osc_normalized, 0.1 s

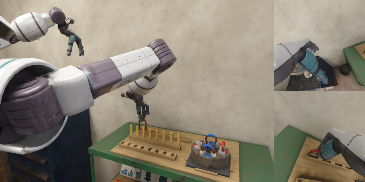R 874 -251 124, 0 1 -100, 94 -34 0, 0, tips 21 46 154, 24 72 156, 9 54 92. L 771 180 592, 0 0 -100, -100 0 0, 119, tips 21 14 152, 30 -130 154, 6 -130 154. Base. Camera -310 -596 582, 93 30 -20, 30 -95 -3

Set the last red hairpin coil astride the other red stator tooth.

[0.000, 0.000, 0.000, 0.000, 0.000, 0.000, 1.00, 0.006, 0.023, -0.010, 0.007, -0.023, -0.010, 0.000, 0.003, -0.017, 0.000, 0.000, 0.000, 0.000, 0.000, 0.000, -1.00, 0.000, 0.000, 0.000, 0.000, 0.000, 0.000, 0.000, 0.000, 0.000, 0.000, 0.000, 0.000]
